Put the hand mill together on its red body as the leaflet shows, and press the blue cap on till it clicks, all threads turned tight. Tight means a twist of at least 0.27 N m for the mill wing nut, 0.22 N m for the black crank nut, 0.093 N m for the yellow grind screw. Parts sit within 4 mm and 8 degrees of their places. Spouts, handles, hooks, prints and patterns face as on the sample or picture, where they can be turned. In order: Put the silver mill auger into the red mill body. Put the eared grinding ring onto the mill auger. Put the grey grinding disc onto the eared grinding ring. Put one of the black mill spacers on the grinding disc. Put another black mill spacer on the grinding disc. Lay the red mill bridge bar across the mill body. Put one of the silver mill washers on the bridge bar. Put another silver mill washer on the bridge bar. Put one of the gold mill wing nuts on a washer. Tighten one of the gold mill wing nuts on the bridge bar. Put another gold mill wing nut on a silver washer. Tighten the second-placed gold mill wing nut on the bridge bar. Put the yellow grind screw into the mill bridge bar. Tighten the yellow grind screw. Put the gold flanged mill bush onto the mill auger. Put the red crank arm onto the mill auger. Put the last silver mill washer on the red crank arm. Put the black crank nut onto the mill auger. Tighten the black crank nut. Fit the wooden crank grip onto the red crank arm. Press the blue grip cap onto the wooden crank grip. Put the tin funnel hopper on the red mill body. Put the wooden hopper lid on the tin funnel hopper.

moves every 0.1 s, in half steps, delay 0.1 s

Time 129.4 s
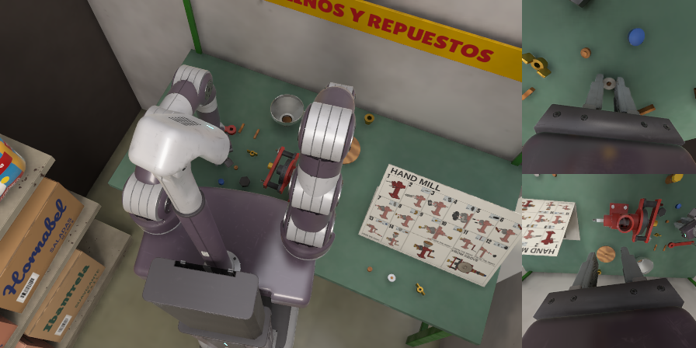C566 R536787394500600499402500518042e523680347 L451875428500600499406500466023e449749420

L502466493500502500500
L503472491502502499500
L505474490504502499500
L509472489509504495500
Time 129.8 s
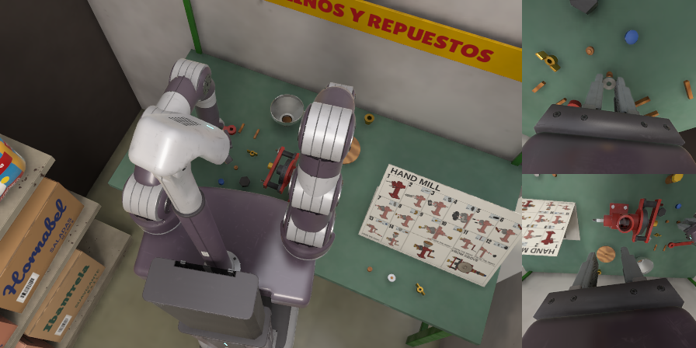C566 R536787394500600499402500518042e523680347 L452868427500600500406500466024e449742419

L513470488516506491500
L514470483521504487500
L518470478516500478500
L525470471510496463500
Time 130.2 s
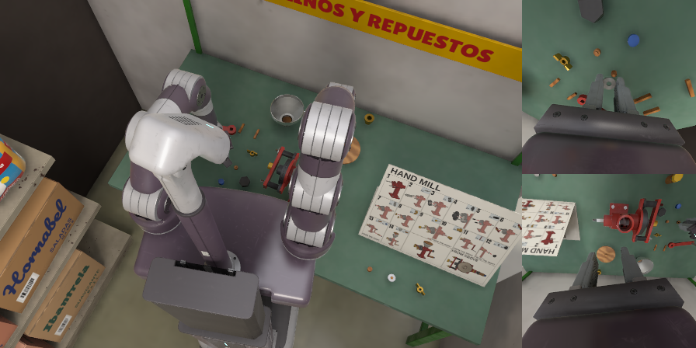C566 R536787394500600499402500518042e523680347 L454862426506599510405509470023e446737406

L530470468500492452500
L533472465489490445500
L536472461480492443500
L537470457478494444500
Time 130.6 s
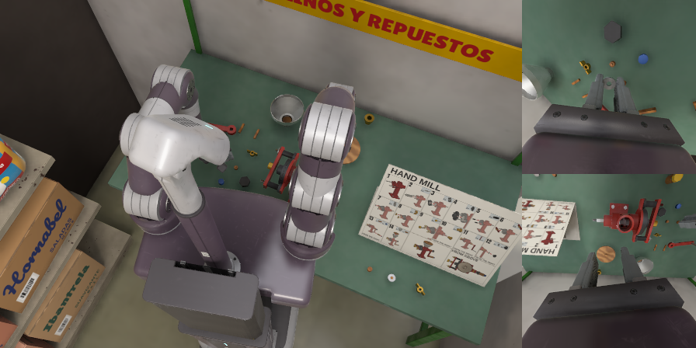C566 R536787394500600499402500518042e523680347 L460856420535593513414537465023e440733410

L537470457476500445500
L537472457474504445500
L536472455475512447500
L534472456479518448500
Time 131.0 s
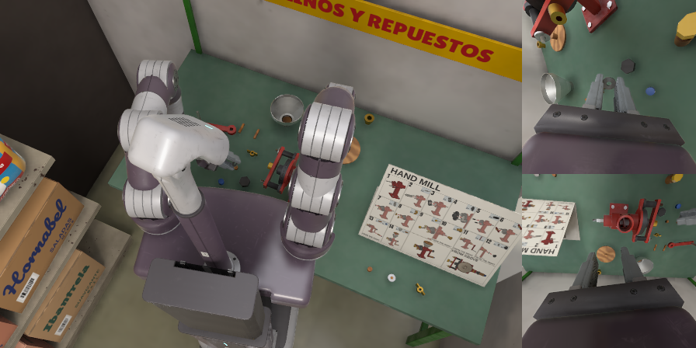C566 R536787393500600499402500518042e523680347 L468850412567574500433560456023e429738417

L534474456482522449500
L536474455484526450500
L536474455487528452500
L537476457489528451500
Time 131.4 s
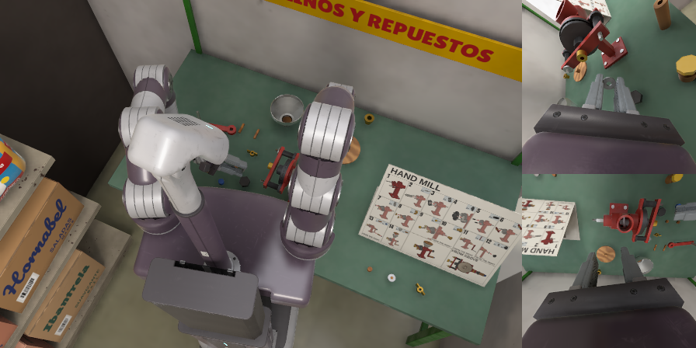C566 R536787394500600499402500518042e523680347 L476844404587545480451575456023e425750422

L536478461489522451500
L535480466488516455500
L533484471491512465500
L527490479494508475500
